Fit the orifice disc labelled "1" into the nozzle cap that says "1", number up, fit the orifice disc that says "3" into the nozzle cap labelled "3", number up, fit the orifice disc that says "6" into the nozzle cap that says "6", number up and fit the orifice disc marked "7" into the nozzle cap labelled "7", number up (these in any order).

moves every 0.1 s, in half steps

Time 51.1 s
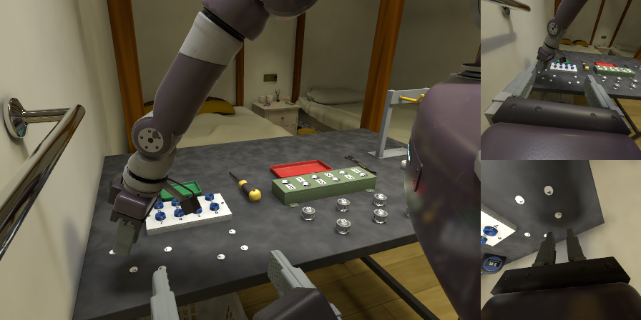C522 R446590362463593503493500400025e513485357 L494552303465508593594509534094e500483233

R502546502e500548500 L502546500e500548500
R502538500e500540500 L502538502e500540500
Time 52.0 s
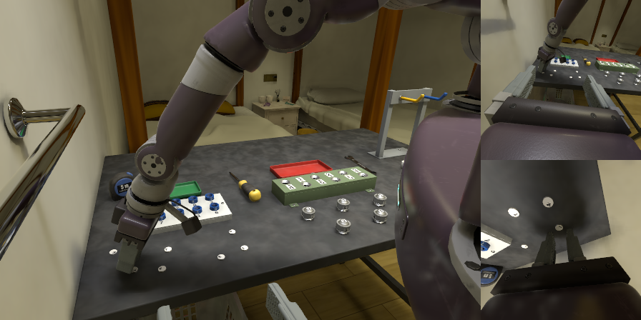C522 R445599362463593503493500400025e514494357 L494560303465508593594509534094e500491233

R498504502
R496506502
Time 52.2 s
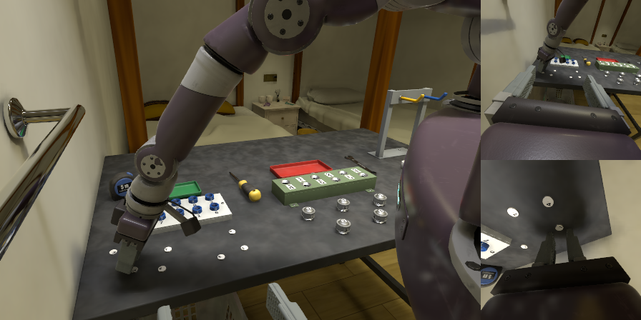C522 R445600362463593503494500400025e514495357 L494560303465508593594509534094e500491233

R500506502
R502506502
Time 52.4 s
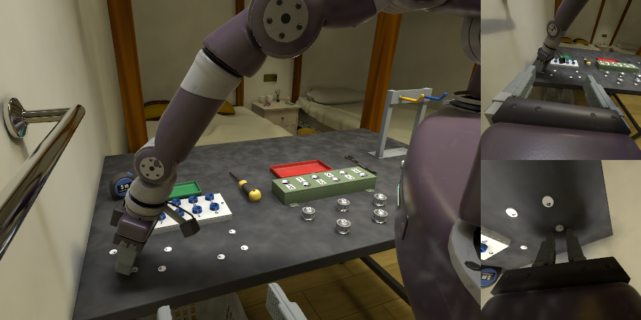C522 R445600362463593503494500400025e513496358 L494560303465508593594509534094e500491233

R502508502
R502508500
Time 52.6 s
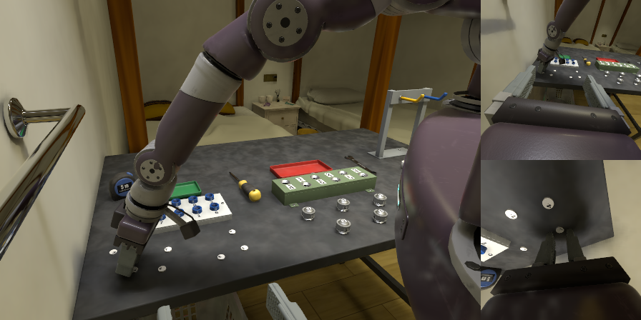C522 R445602362463593503493500400025e513497358 L494560303465508593594509534094e500491233

R502506500
R502506500
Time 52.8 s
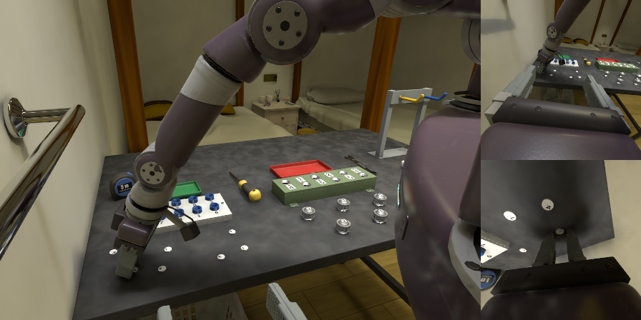C522 R445602362463593503493500400025e513498358 L494560303465508593594509534094e500491233

R504506502
R502498500
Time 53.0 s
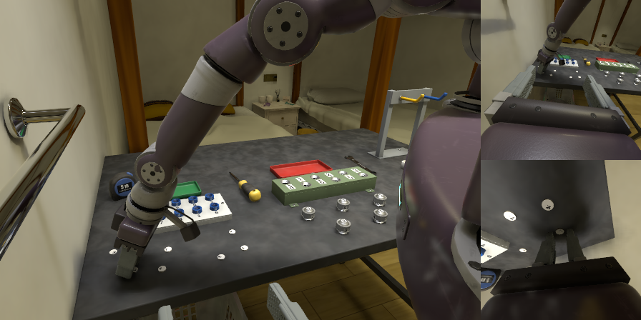C522 R445602362463593503493500400025e513498358 L494560302465508593594509534094e500491233

hold
R502498502
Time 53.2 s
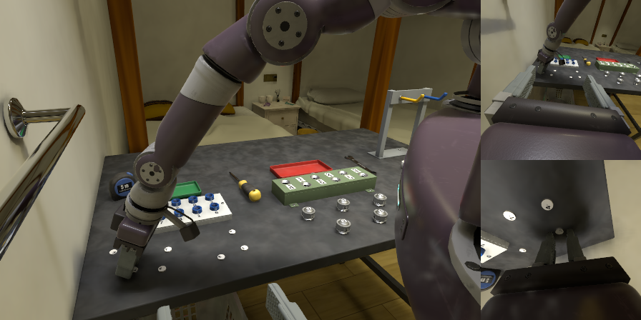C522 R445602362463593503494500400025e513498358 L494560303465508593594509534094e500491233

hold
hold
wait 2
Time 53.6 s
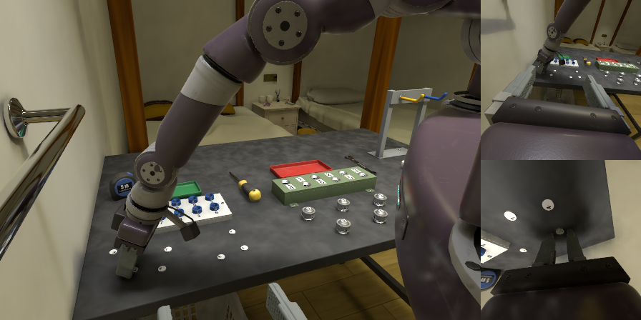C522 R445602362463593503493500400025e513498358 L494560303465508593594509534094e500491233

R502500500500500500475
hold
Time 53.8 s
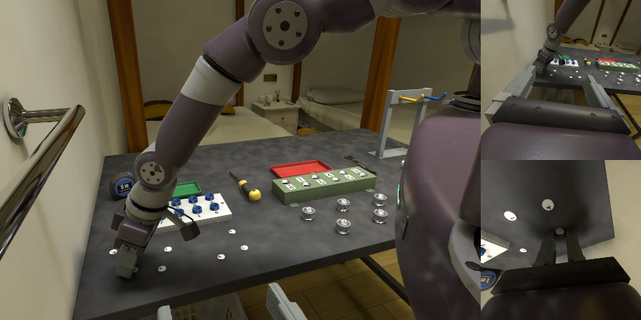C522 R445602362463593503494500400014e513498358 L494560303465508593594509534094e500491233

hold
hold
R504496502
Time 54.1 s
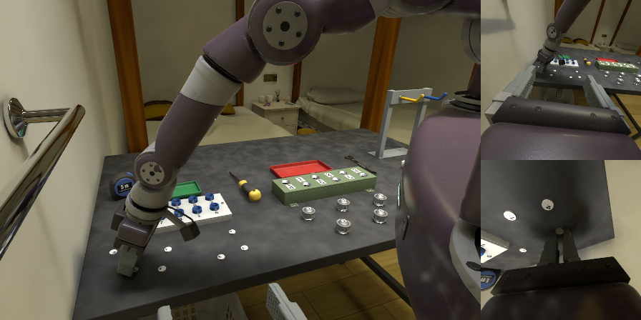C522 R445602362463593503494500400014e513498358 L494560303465508593594509534094e500491233

R509476510500502498500
R513454521500504496500
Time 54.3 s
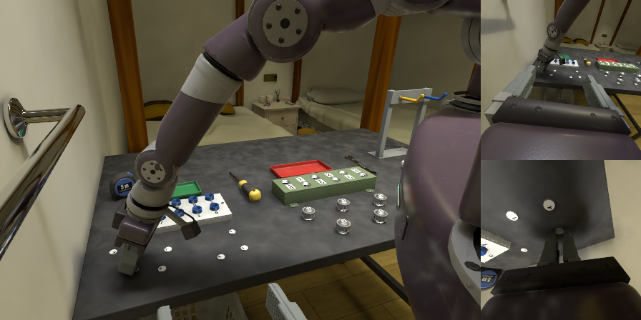C522 R445600363464593503493500400014e513496358 L494560303465508593594509534094e500491233

R525444547500510492500
R538446572497516490500
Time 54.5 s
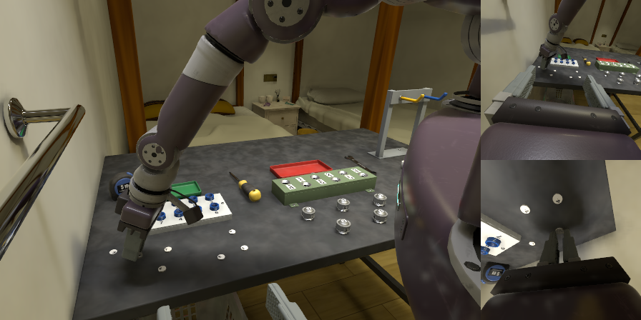C522 R447595367466594504490500401014e514490360 L494560303465508593594509534094e500491233

R545460589497520490500
R550474597499522488500
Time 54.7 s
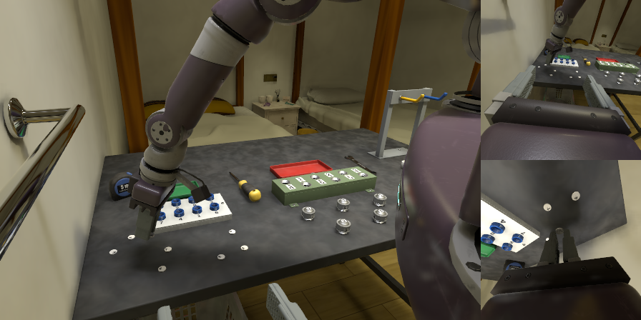C522 R452590376469595505483499401014e516485366 L494560303465508593594509534094e500491233

R552486601499522488500
R552494601497522490500
